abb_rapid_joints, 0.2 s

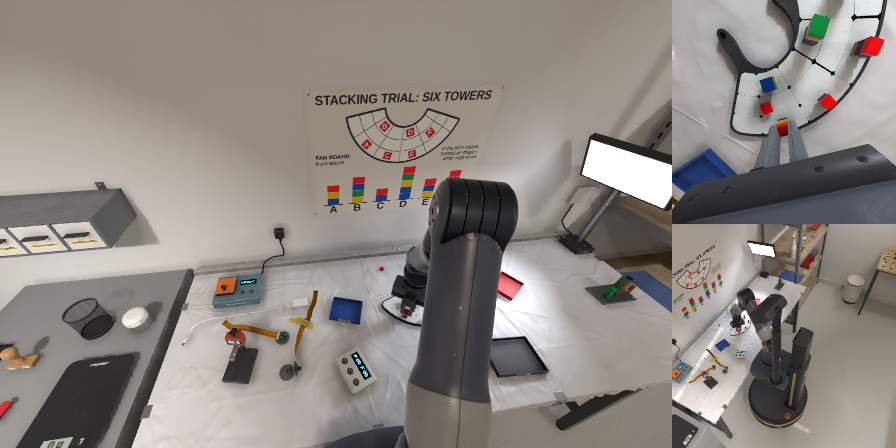R joints 20 47 95 0 38 14, 469 -146 41, 1 0 -100, -57 -82 -1, 14. Torso joints 470. Base. Head -8 38. Camera 27 141 758, 78 -11 -62, -14 -99 0
MoveAbsJ [19.8,46.8,94.5,0.4,38.2,14.4], vmax, fine, tool0;
g_MoveTo 13.7;
Set_torso [469.9];
Set_base [0.0,0.0,0.0];
Set_head [-7.9,37.9];

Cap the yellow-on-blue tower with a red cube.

MoveAbsJ [19.8,46.9,94.3,0.3,38.3,14.5], vmax, fine, tool0;
g_MoveTo 26.9;
Set_base [0.0,0.2,0.0];
